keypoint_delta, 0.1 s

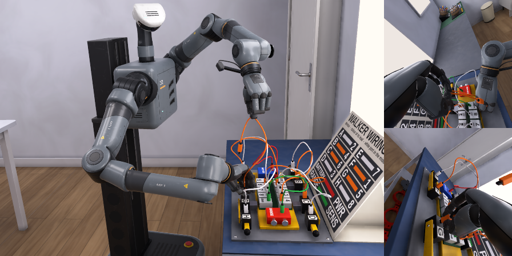R 144 554 1049, 43 89 14, 40 -32 86, 0, tips 15 43 121, 25 63 125, 6 54 123, -13 53 121. L 177 312 1066, 0 100 0, -28 0 96, 0, tips 18 -38 108, 24 -50 109, 6 -45 63, -14 -43 56. Base. Camera 623, -1 30 95, 100 5 0

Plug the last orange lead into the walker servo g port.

R501497501498500500498501500t506524488i498480492m500494497r500500500 L500500500499500504502500495t501489494i499510492m500500500r500500500 B500500500
